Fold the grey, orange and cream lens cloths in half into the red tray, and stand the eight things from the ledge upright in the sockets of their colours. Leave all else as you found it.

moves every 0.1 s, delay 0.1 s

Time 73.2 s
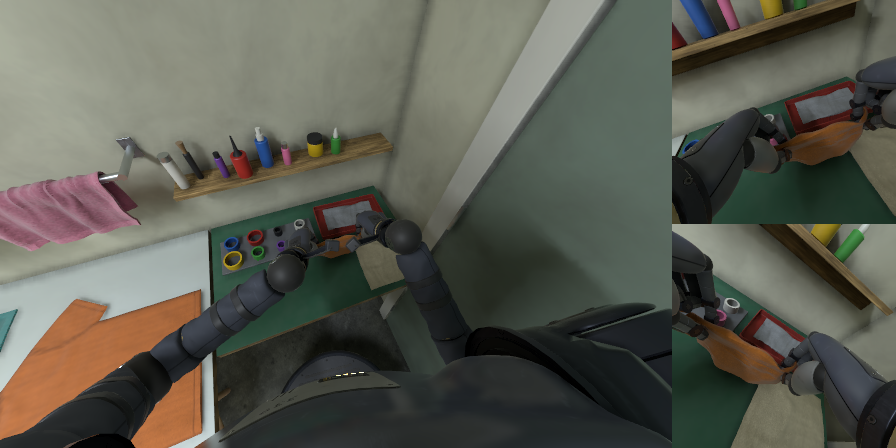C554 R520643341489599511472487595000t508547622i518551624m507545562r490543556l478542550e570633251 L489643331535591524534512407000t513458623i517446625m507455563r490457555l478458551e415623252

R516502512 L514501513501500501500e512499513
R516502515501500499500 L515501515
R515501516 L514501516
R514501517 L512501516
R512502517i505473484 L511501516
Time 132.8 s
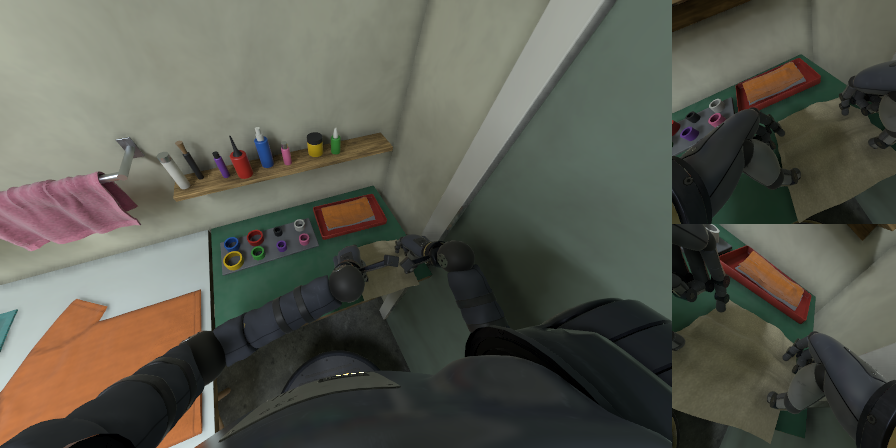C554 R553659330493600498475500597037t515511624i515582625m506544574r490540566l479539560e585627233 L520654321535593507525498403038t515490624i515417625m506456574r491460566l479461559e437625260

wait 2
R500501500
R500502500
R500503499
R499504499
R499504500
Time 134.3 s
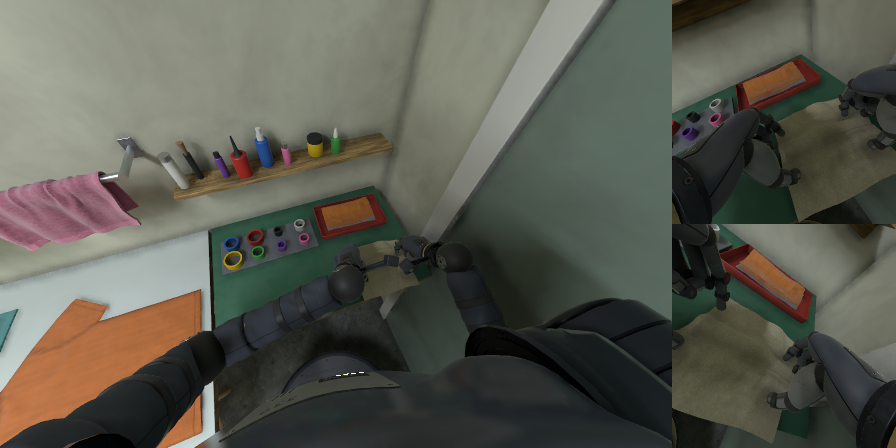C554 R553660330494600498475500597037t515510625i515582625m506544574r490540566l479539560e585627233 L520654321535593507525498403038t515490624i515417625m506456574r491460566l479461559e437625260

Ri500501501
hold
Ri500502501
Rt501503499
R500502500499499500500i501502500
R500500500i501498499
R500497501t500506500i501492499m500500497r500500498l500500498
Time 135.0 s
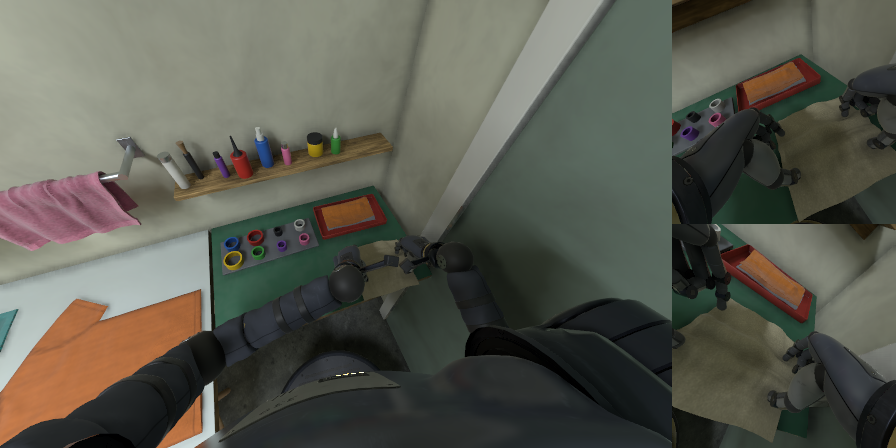C554 R553660330494600498474500597035t515513624i515582626m506544574r490540566l479539560e585627233 L520654321535593507525498403038t515490624i515417625m506456574r491460566l479461559e437625260

R499495500r500500497
R500495500m500500497l501500497
Rt500503500i500497500m500500497r500500497
Rt500501500r500501498l500501498
Rt500501500m500500499
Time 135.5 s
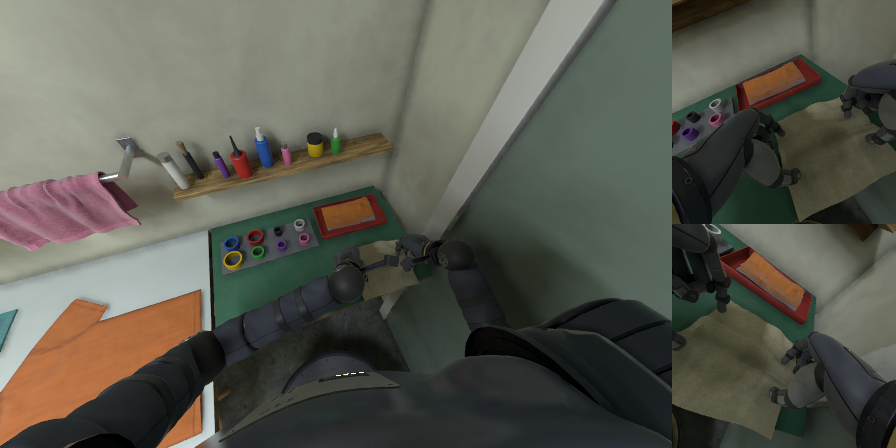C554 R553659330494600498474501597025t515519624i516573625m506544570r490540562l479539557e586627233 L520654321535593507525498403038t515490624i515417625m506456574r491460566l479461559e437625260

Rt500503500i500497500m500500501r500501501l500500501
R499498501t500507499i500493499m500500501r499500500l500500501
R499497502t500509499i500491499m500500497r499501498l500501498
Rt500506499i500494499r500500497l500500498
Rt499495501i499507501m500500505r500501503l501499503
Rl501498503
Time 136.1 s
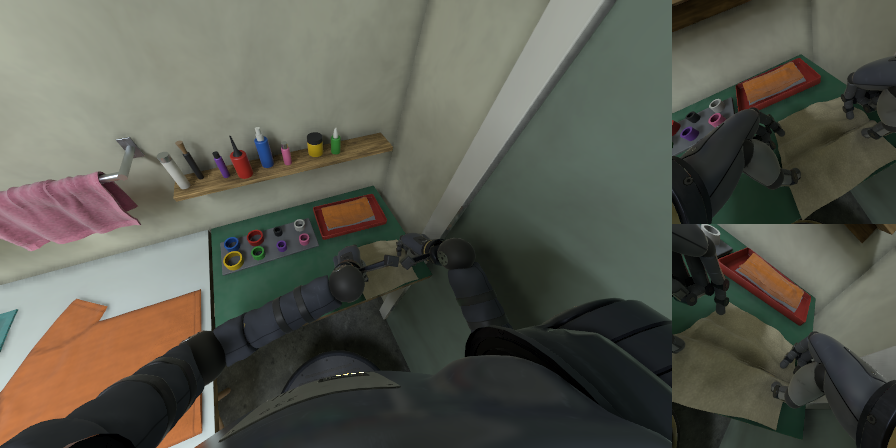C554 R553658330494600497474501597013t516527623i516565624m506544567r490541560l478540555e586627234 L520654321535593507525498403038t515490624i515417625m506456574r491460566l479461559e437625260

Rr500500504
Rt500498500i500502500l500500502
Rr500499501
R500499500r500499501
R500498500r500499501
R500496500
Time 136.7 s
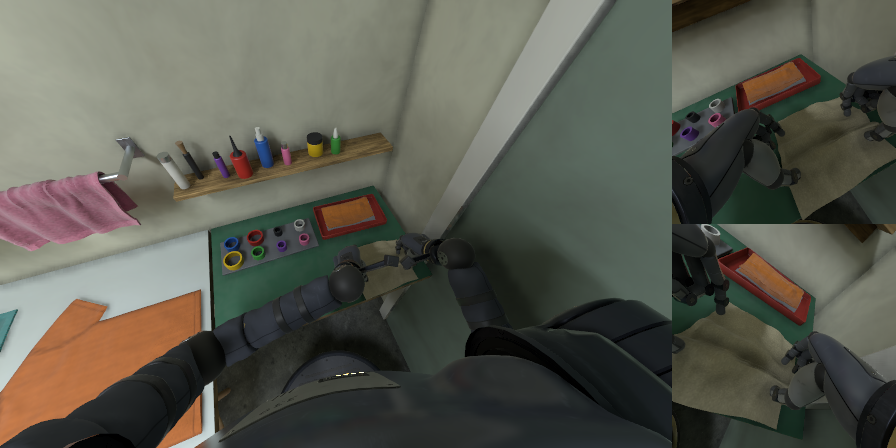C554 R553658330494600497474501597024t515520624i515574625m506544574r490541565l479539560e586627234 L520654321535593507525498403038t515490624i515417625m506456574r491460566l479461559e437625260

R499494501500499500500
R499493502
R499494503500499500500
R499496504
R497498506
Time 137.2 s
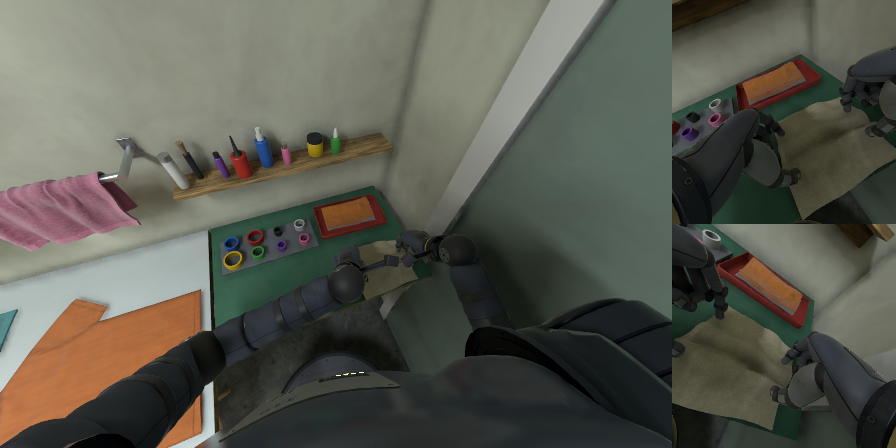C554 R553655331494600498473501596024t515520624i515574625m506544574r490540566l479539560e587627236 L520654321535593507525498403038t515490624i515417625m506456574r491460566l479461559e437625260

R497500507
R498502505
R499504502
R499505500
R500507499
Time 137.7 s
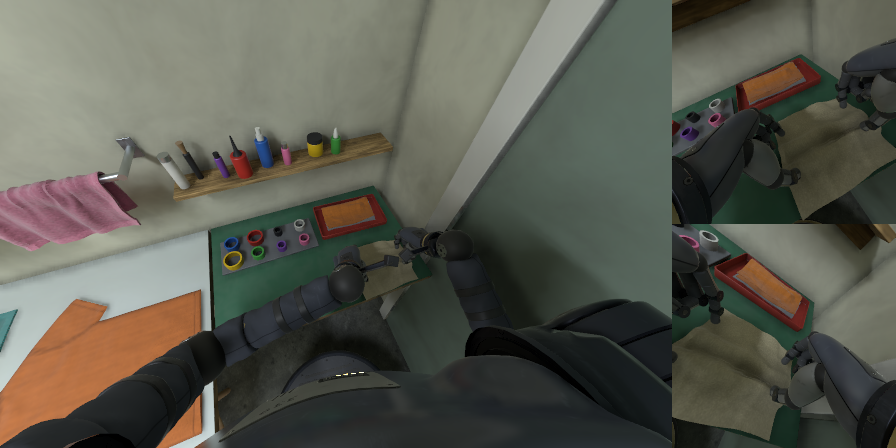C554 R552656334494600497473501596024t515520624i515574625m506544574r490540566l479539560e586627239 L520654321535593507525498403038t515490624i515417625m506456574r491460566l479461559e437625260

R501507497
R502506495
R502505495
R501504495
R501503496
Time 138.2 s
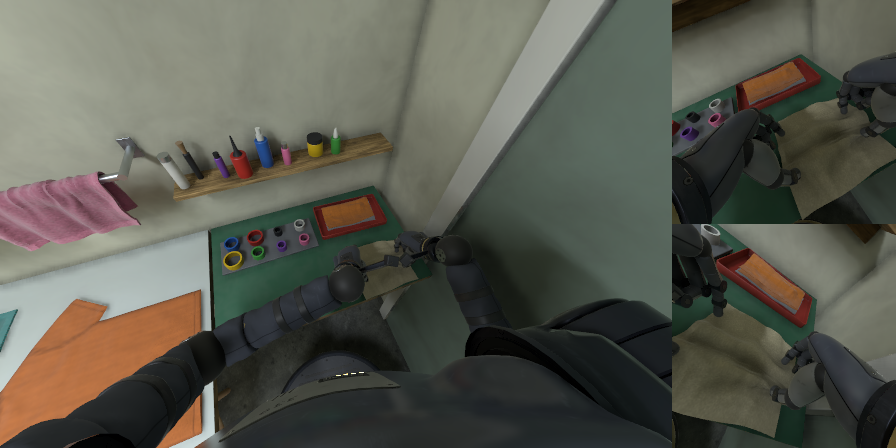C554 R552659332494600497473501596024t515520624i515574625m506544574r490540566l479539560e586627236 L520654321535593507525498403038t515490624i515417625m506456574r491460566l479461559e437625260

R501502497
hold
hold
R500500500
R500501500
R500502500
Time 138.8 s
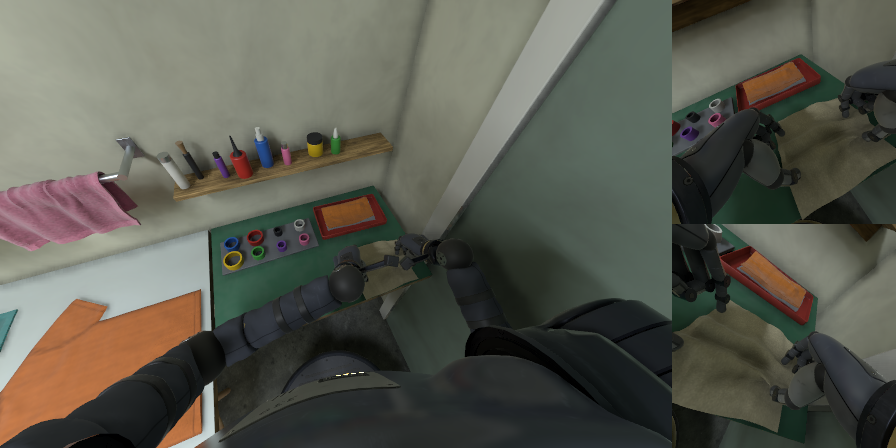C554 R553660331494600497473501596024t515520624i515574625m506544574r490540566l479539560e586627234 L520654321535593507525498403038t515490624i515417625m506456574r491460566l479461559e437625260

R500503500
R500503500
R500503499
R500504499
hold
hold
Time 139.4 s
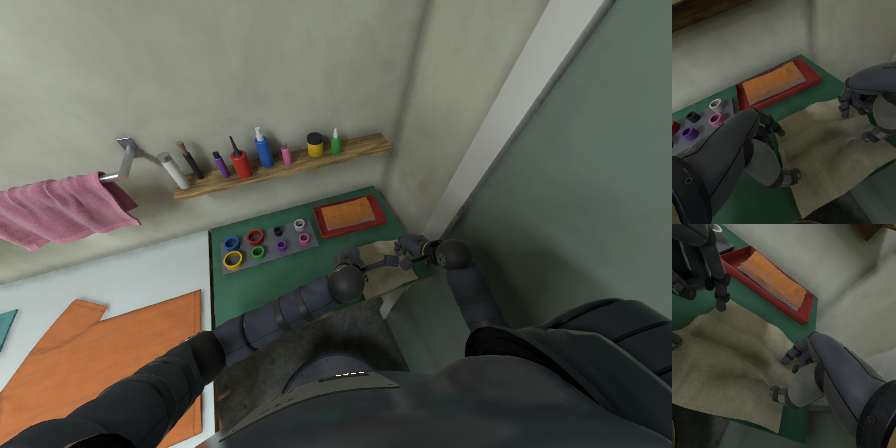C554 R553660331494600498473500596024t515520624i515574625m506544574r490540566l479539560e586627234 L520654321535593507525498403038t515490624i515417625m506456574r491460566l479461559e437625260

hold
hold
Rt501500500
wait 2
Rt501504500i500496500
R500503500t500504500
hold
Rt500505500i500495500
Ri500495500
Rt500505500i500494500
Rt500505500i500493500
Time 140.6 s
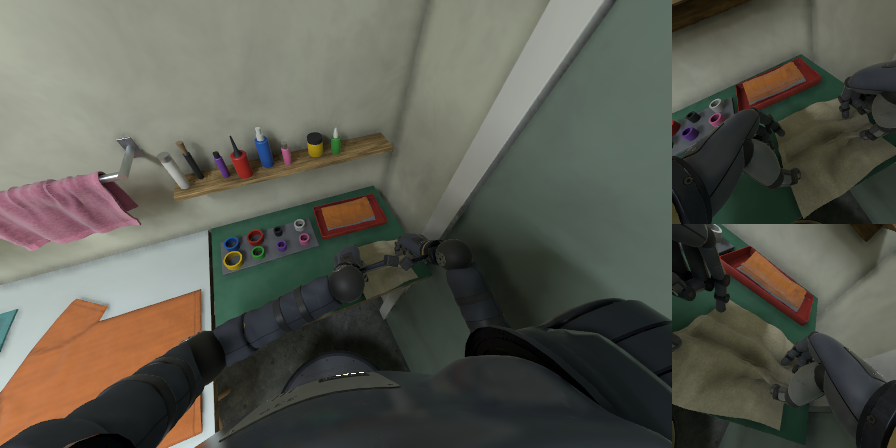C554 R553660331494600498473500596020t515523624i515572626m506544574r490540566l479539560e586627235 L520654321535593507525498403038t515490624i515417625m506456574r491460566l479461559e437625260

Rt500505500i500497500
Rt500505500
Rt500505500
Rt500506499
hold
Rt500506499
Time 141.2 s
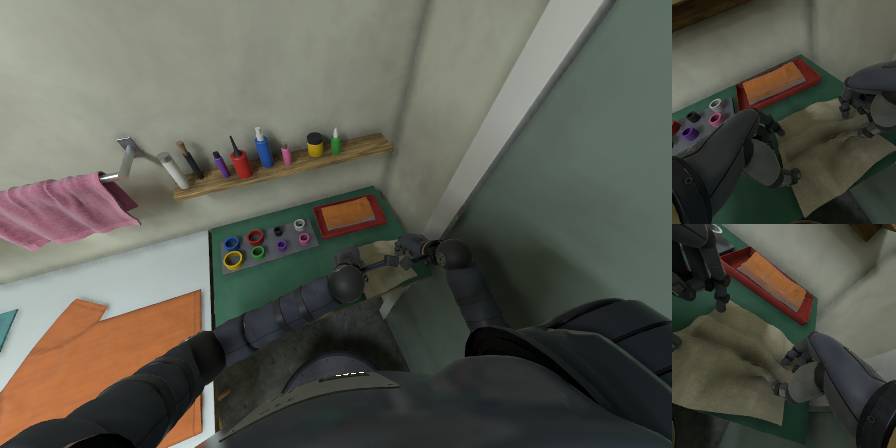C554 R553660331493600498473500596014t515529625i514572626m506544574r490540566l479539560e586627235 L520654321535593507525498403038t515490624i515417625m506456574r491460566l479461559e437625260

hold
Rt500503500
Rt500503500
hold
Rt500503500
Rt500503500
Rt500504500
Rt500504500
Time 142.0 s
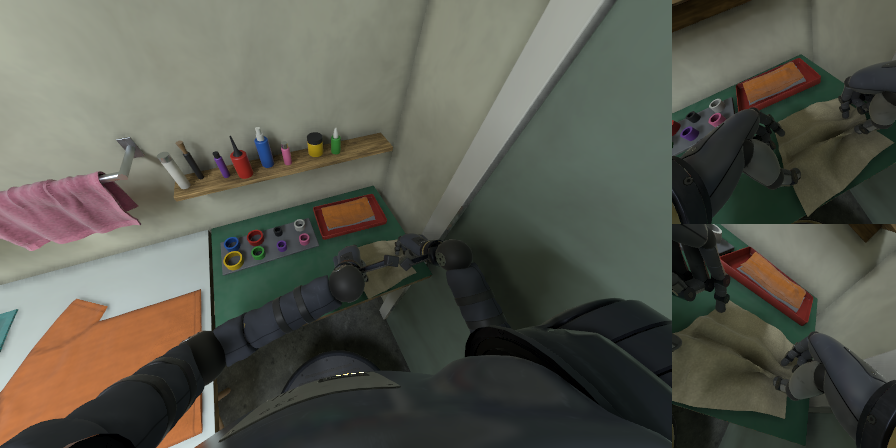C554 R553660331493600498473500596007t515536625i514572626m506544574r490540566l479539560e586627234 L520654321535593507525498403038t515490624i515417625m506456574r491460566l479461559e437625260

Rt500505500
R500505499t500506499
R500504499t500504499i501495499
Rt501512496i502484497m500500499r500500499l500500499
Rt502521492i503476493m500500497r500500497l500500497
Rt503526489i504475491l501500497
R500502501m500500497r500500497
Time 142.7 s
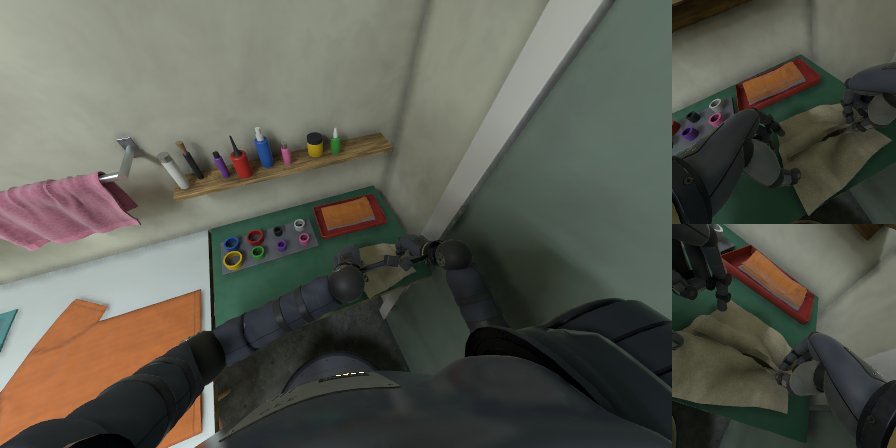C554 R553661331494600498473501596000t515544623i516559624m506544572r490540564l479539558e586627234 L520654321535593507525498403038t515490624i515417625m506456574r491460566l479461559e437625260

Rm500500497r500500497l501501497
R500503501m500500497
Rm500500497r500500497l500500498
Rm500500497r500500497l500500498
Ri502483493m500500497l500500498
Rm500500497r500501498l500501498
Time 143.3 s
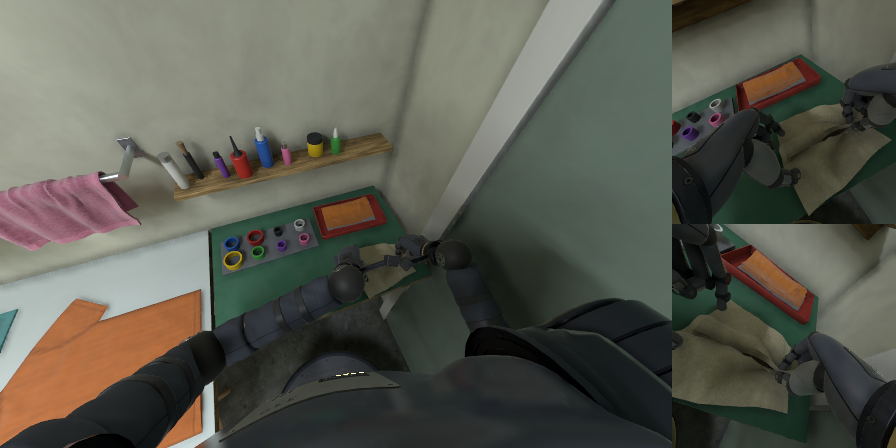C554 R553661331494600498473501596000t516544623i517559624m506544567r490540559l479540553e586627235 L520654321535593507525498403038t515490624i515417625m506456574r491460566l479461559e437625261

Rm500500497
R500504501m500501498l500501499
Rm500501498r499501499l500501499
hold
Rr500501499l500501499
Rr500502499
hold
R500503501
R500501501
R500497502500500500500
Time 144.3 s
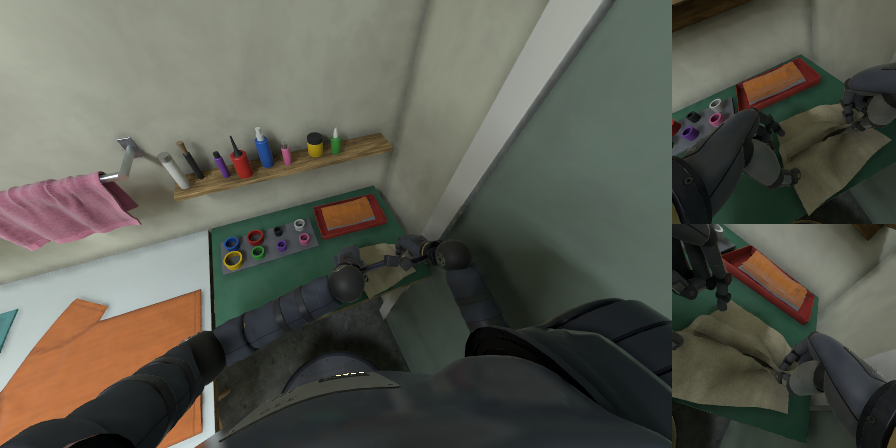C554 R553661331494600498473501596000t515544623i516559624m507545562r490543556l478542551e586627235 L520654321535593507525498403038t515490624i515417625m506456574r491460566l479461559e437625261

R500493502
R500489501
R500487501
R499487501
R499487501
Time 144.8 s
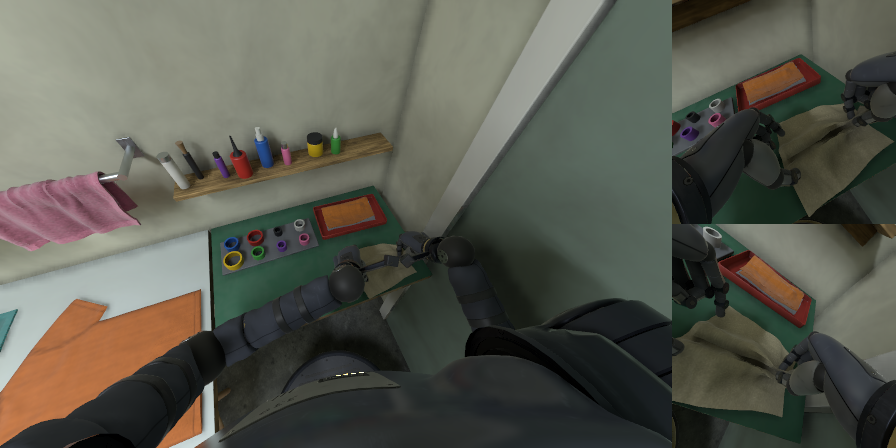C554 R553657331494600498473501596000t515545623i516559624m507545562r490543556l478542551e587627236 L520654321535593507525498403038t515490624i515417625m506456574r491460566l479461559e437625260

R500488501
R500491501
R500494501
R500497500
R500499500
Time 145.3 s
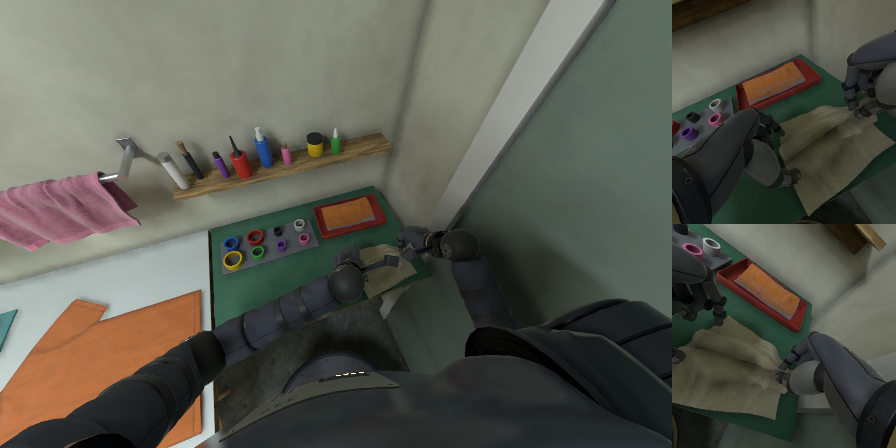C554 R552651332494600498473501596000t515545623i516559624m507545562r490543556l478542551e588627238 L520654321535593507525498403038t515490624i515417625m506456574r491460566l479461559e437625260

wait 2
Lt500494500i500506500
L500501501t500488500i500512500
L500503502t500488500i500511500
L499503503500499500500t500495500i500505500r500500499
L499503502t500501500i500502500r499500500
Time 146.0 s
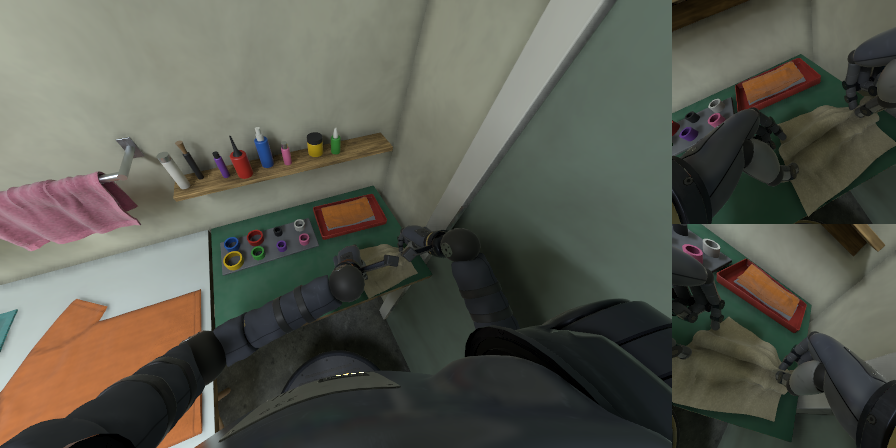C554 R552651332494600498473501596000t515545623i516559624m507545562r490543556l478542551e588627238 L520655321535593507525498403023t515480624i515427625m506456574r491460566l479461559e437624260

L499504502t500498500i500504500
L500504502t501488498i501513498m500500498r500499498l500499498
L500504501501499500500t500497500i500503500m499500500r500499500l500499500
L500504500t500501500i500497500m500500501r500500501
L500504500i499493501l500500501
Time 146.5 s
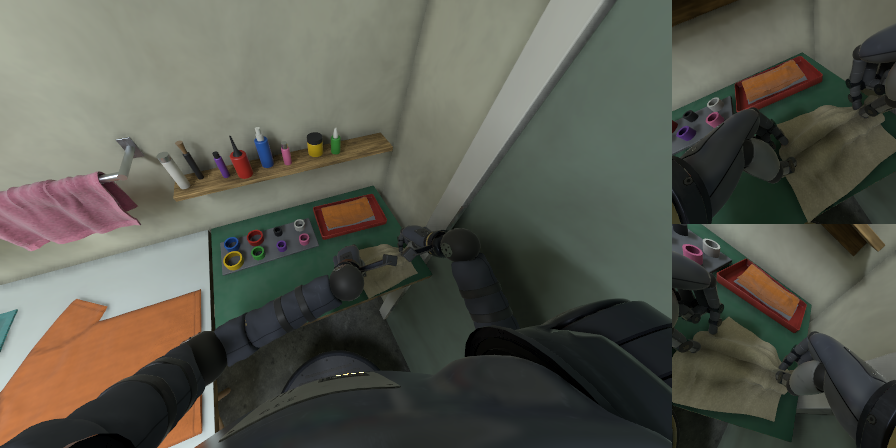C554 R552651332494600498473501596000t515545623i516559624m507545562r490543556l478542551e588627238 L520657323535593508527499404011t515472624i516436624m506456573r490459565l479461558e437625260

L499504500
L500504500
L500503500
L500502500
hold
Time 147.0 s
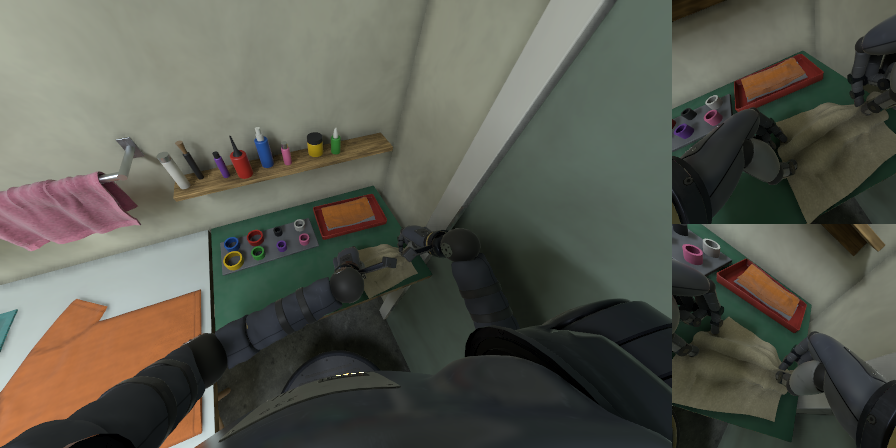C554 R552651332494600498473501596000t515545623i516559624m507545562r490543556l478542551e588627238 L520659323535593509527499404018t515476624i515430625m506456575r490460566l478461559e437625259

hold
L500500500
hold
hold
L500501500
L501502500
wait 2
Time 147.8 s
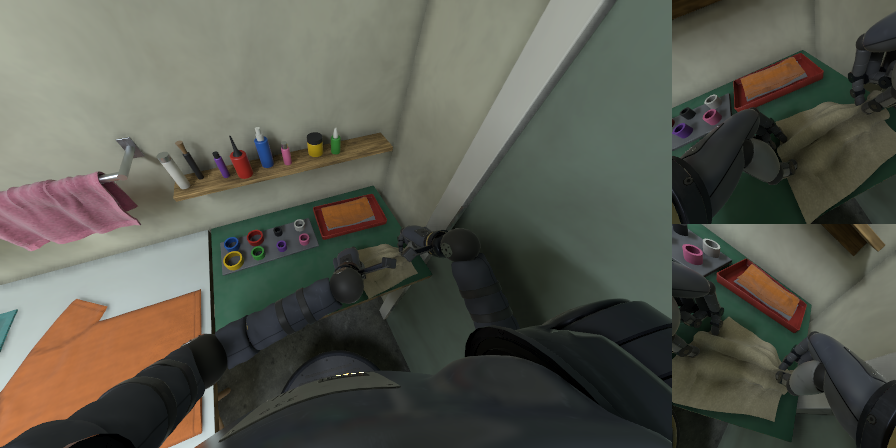C554 R552651332494600498473501596000t515545623i516559624m507545562r490543556l478542551e588627238 L520660323535593509527499404018t515476624i515430625m506456575r490460566l478461559e437625259

L500501500
L500502500
L501502500
L501502500
hold
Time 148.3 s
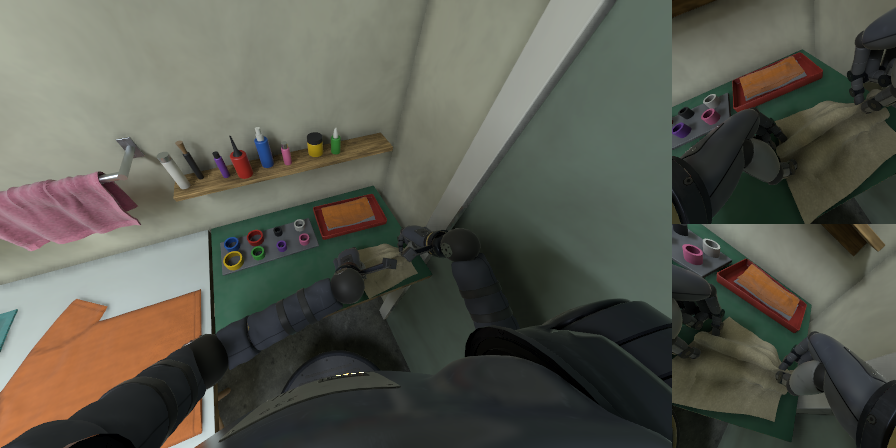C554 R552651332494600498473501596000t515545623i516559624m507545562r490543556l478542551e588627238 L521660323535593509527499404018t515476624i515430625m506456575r490460566l478461559e438625259

hold
L500502500
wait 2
L500502499t500495500i500504500
L501502498
L501502496i500505500
L502503495t500496500i500506500
L502503495t500497500i501506500
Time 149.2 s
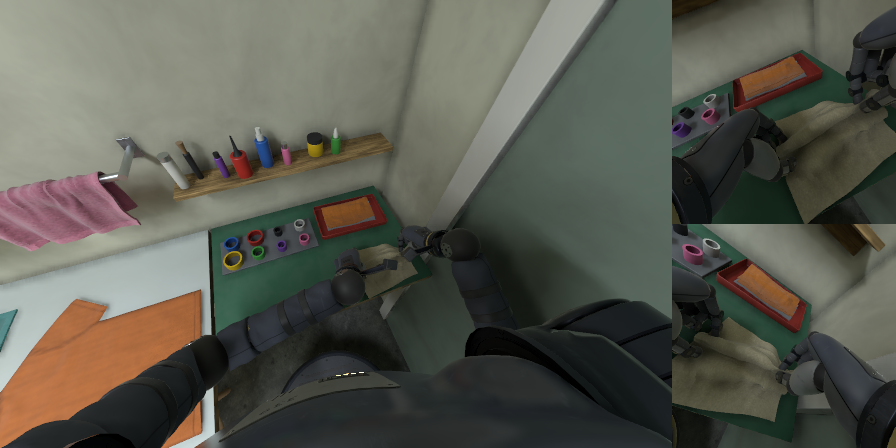C554 R552651332494600498473501596000t515545623i516559624m507545562r490543556l478542551e588627238 L521660322535593509527500404013t515472624i515431626m506456574r490460566l478461559e438626258

L502503495t500497500i501508499
L502503494t500497500i501509499
L502503495t500497500i501509499
L501503496t499497500i500508499
L501504496t500497500i501509499
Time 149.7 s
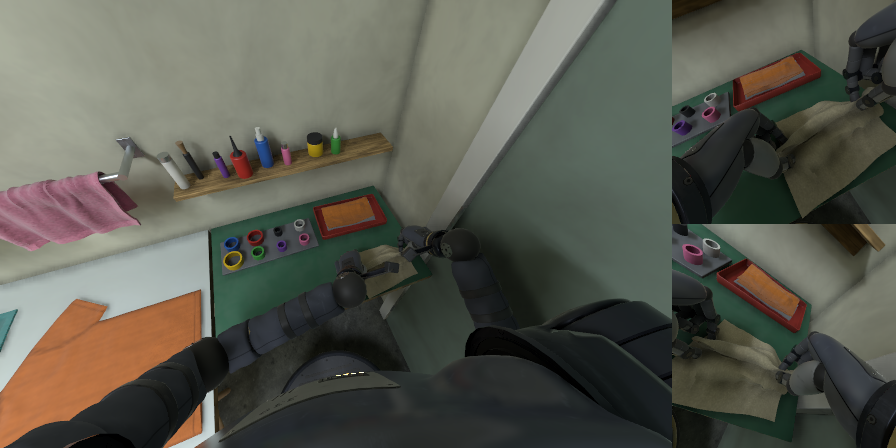C554 R552651332494600498473501596000t515545623i516559624m507545562r490543556l478542551e588627238 L521660321535593510527500404006t515467624i516435626m506456575r490460566l478461559e438626258

Lt500497500
Lt500497500i501509499
L501503497t500497500i501510499
Lt500497500i501510499
Lt500496500i501510498
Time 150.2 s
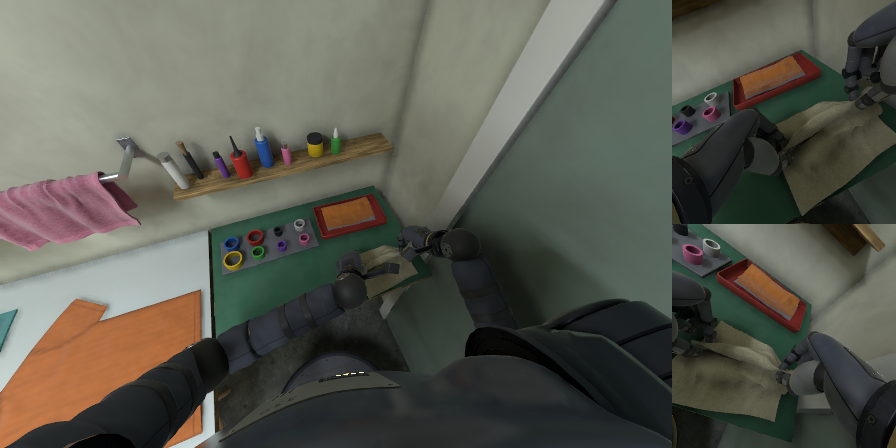C554 R552651332494600498473501596000t515545623i516559624m507545562r490543556l478542551e588627238 L521660320535593510527500404000t515463624i516441627m506456575r490460566l478461559e438626257

Li501511497
Lt500496500
Lt500496500i501507498
L500503499t500496499i501508498m500500499r500500499
Lt501486495i503518494m500500497r500500497l501500498
Lt502478490i505527488
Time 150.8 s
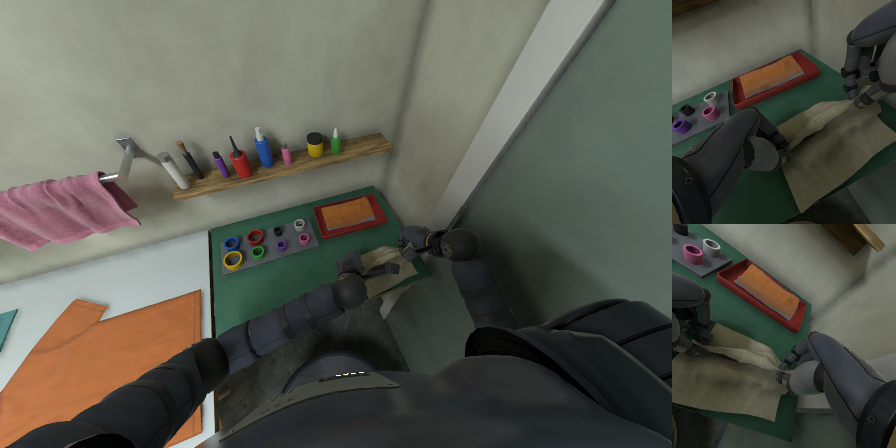C554 R552651332494600498473501596000t515545623i516559624m507545562r490543556l478542551e588627238 L522660320535593509527499404000t515459625i516445627m506456574r490460566l478461559e438626257

Lt503475489i506529487m500500497r500500497l501500497
Lm500500497r500500497
Lm500500497r500500497l501500498
Lm500500497r500500497l500500498
L500502499m500500497r500500497l500500498
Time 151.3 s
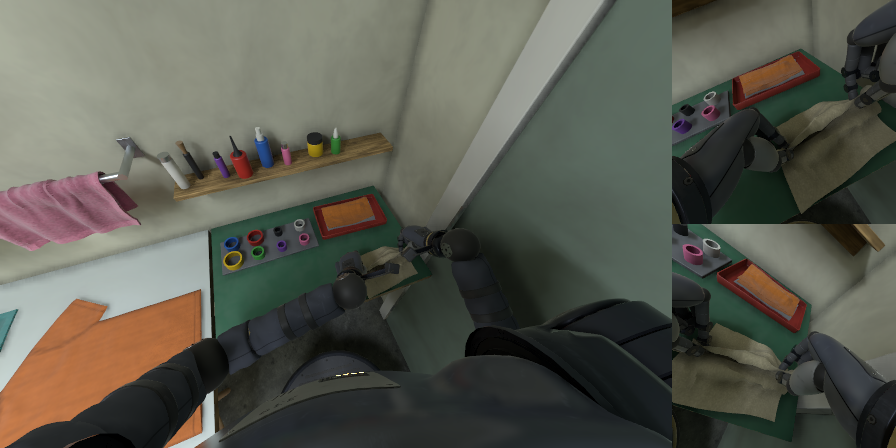C554 R552651332494600498473501596000t515545623i516559624m507545562r490543556l478542551e588627238 L522660320535593509527499404000t515459625i516446626m506456569r490460561l479461556e438626257

L500500499m500500497l500500498
L500498500499500500500m500500497r500499497l500499498
L499495500m500500497l500499498
L499492500t501481492i504522491
L499491500t501488496i503515495m500499498r500499499l500499498
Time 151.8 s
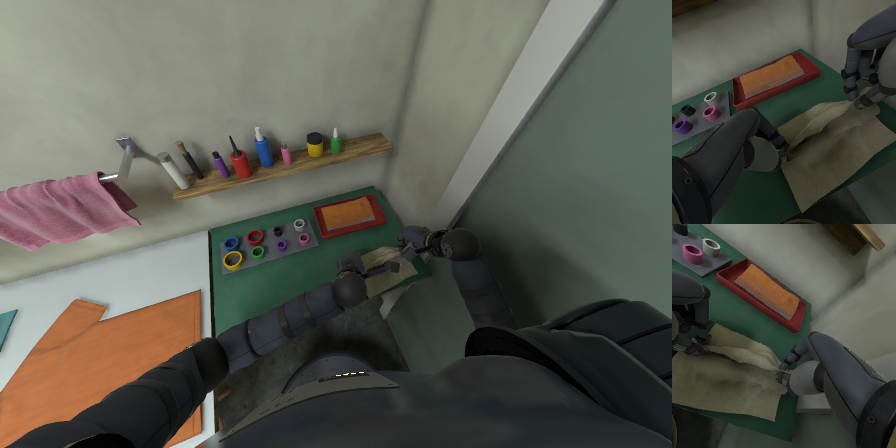C554 R552651332494600498473501596000t515545623i516559624m507545562r490543556l478542551e588627238 L521659320535593508527498404000t515460625i516446626m506456564r490459557l478460552e438626257

L499490501500500501500
L499490501m500499499r500499499l500499499
L499491501r499498499
L499492501501500500500
L499492501
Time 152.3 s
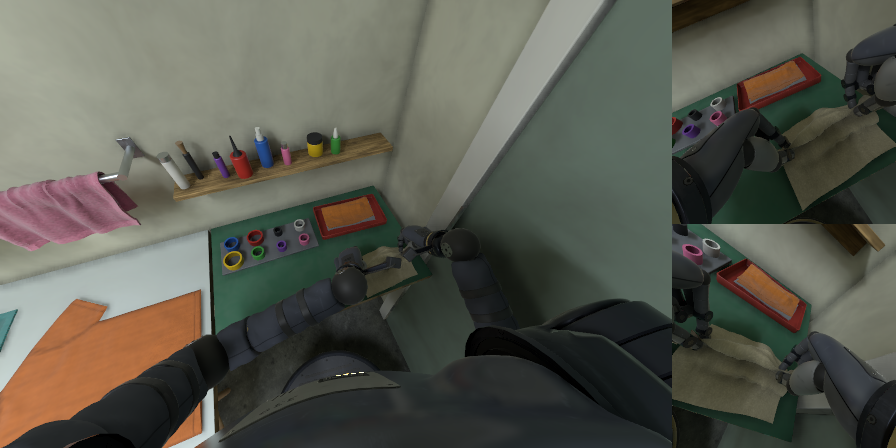C554 R552651332494600498473501596000t515545623i516559624m507545562r490543556l478542551e588627238 L521654320534594508527499404000t517460625i518446626m506455563r490458556l478458551e438625259

L498494501
L499496501
hold
hold
hold
R498496499501501500500 L497496500
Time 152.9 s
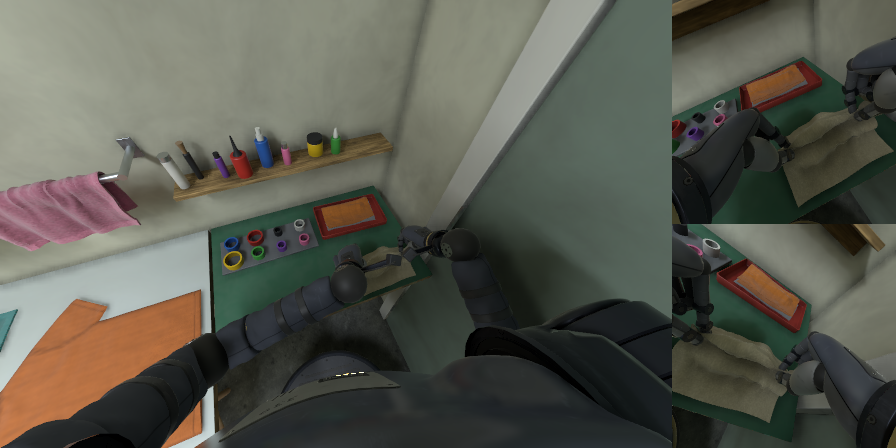C554 R552651332494600498473501596000t515545623i516559624m507545562r490543556l478542551e588627238 L520652321534594509527499404000t517460625i518446626m506455563r490457556l478458551e438625259

R495491500 L494490501501501499500
R491486501500502501500 L490484503501502498500e487496505
R488482502500503501500 L486481505501502499500e485494507
R487480505501502500500 L484479508501502499500e486494508
R486480508502501500500 L485479511502502500500e488493508
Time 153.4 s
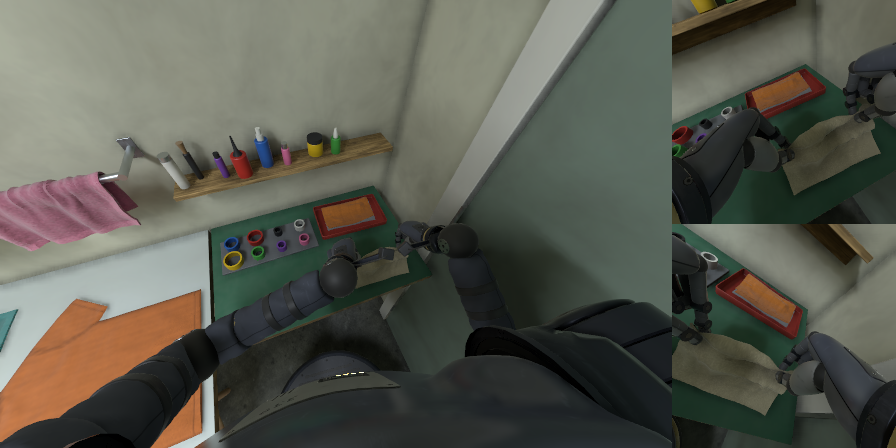C554 R548645332493600499476499597000t515545623i516559624m507545562r490543556l478542551e586628241 L516645322536593509525500403000t517460625i518446626m506455563r490457556l478458551e434624261

R486481512502501501500 L486480515e489492510
R486483515503501501500 L486483518503501501500
R489487518506500501500 L487487520506500501500
R490491520509499502500 L489491521509499502500
R490494522510498503500 L490493523510498503500
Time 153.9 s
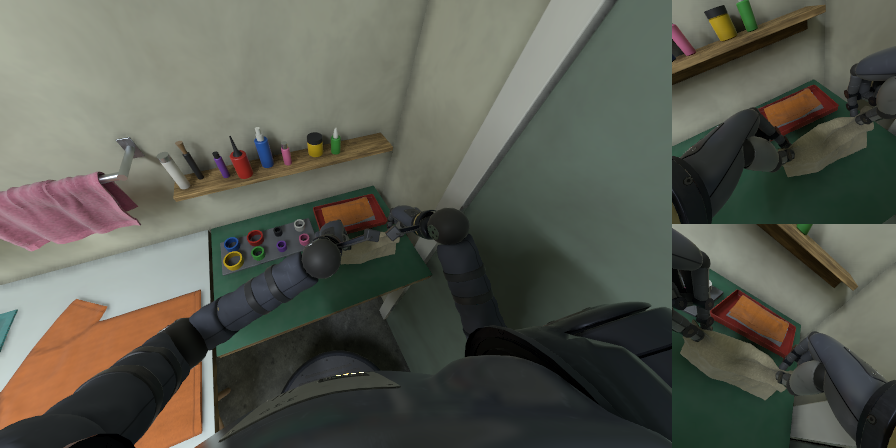C554 R542636340491599506477492597000t515545623i516559624m507545562r490543556l478542551e581630250 L508636331535592516523508403000t517460625i518446626m506455563r490457556l478458551e428620265

R490496523511498503500 L490495524511498503500
R490497524511499503500 L489497525511498503500e493495505
R490499524511499503500 L489499525511499503500e493495504
R490500525512499503500 L490500525512499503500e495496503
R492501525512499503500 L491500525512499503500e497498502
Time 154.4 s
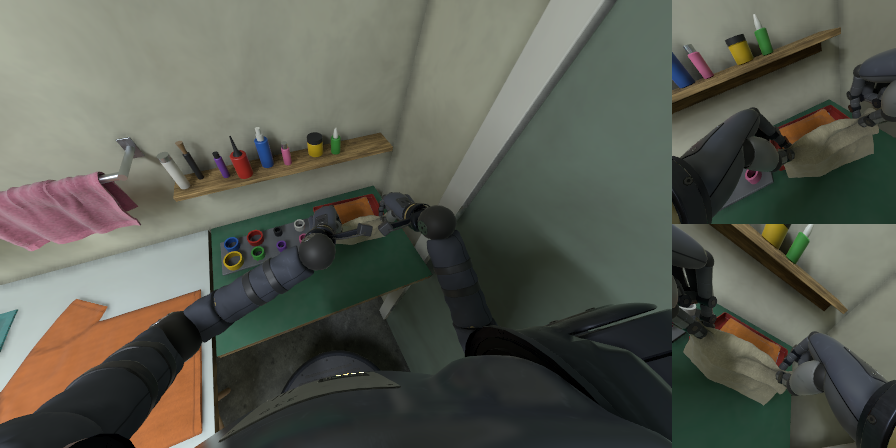C554 R536634354486596525475472593000t515545623i516559624m507545562r490543556l478542551e578631253 L503634345529589534525528407000t517460625i518446626m506455563r490457556l478458551e425618268

R493501524511499503500 L493500524511499503500e498498503
R493501523511499503500 L493500523510499502500e499498503
R494501519509500503500 L495501518509499502500e500499502
R496501513506500502500 L496501512507499502500
R498500506 L498500506
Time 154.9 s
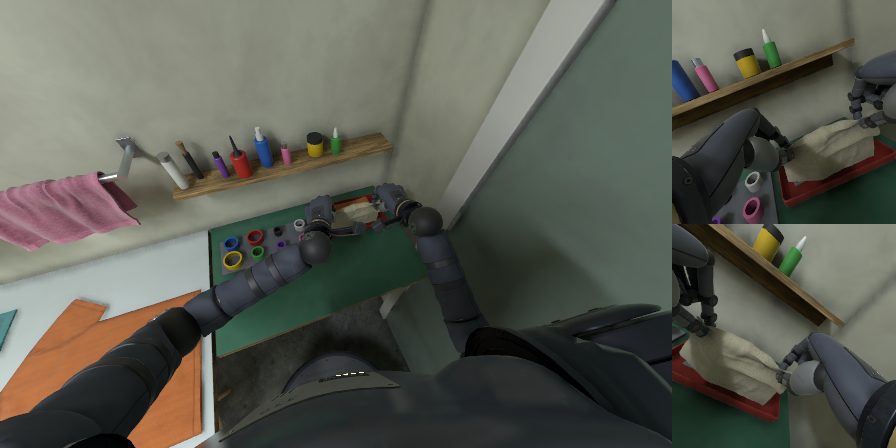C554 R532635366481589542476455586000t515545623i516559624m507545562r490543556l478542551e575631255 L499634357524583551524545414000t517461625i518446626m506455563r490457556l478458551e424616269

R500500502502500500500
R500499500
hold
hold
hold
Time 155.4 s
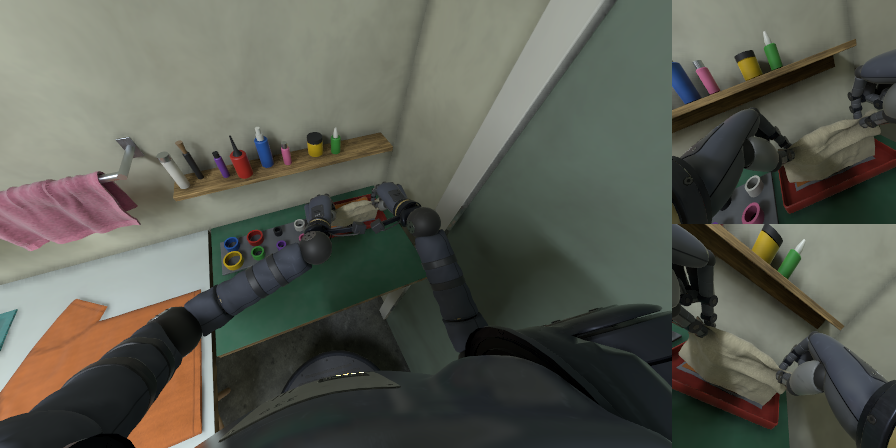C554 R532634367481588544476452585000t515545623i516559624m507545562r490543556l478542551e574631256 L499634359524582552524547415000t517461625i518446626m506455563r490457556l478458551e425616269

hold
hold
R499499502501500501500 L499499502501500500500
R498498505502499501500 L498499505503500500500
R497496509504499501500 L497498508505500501500
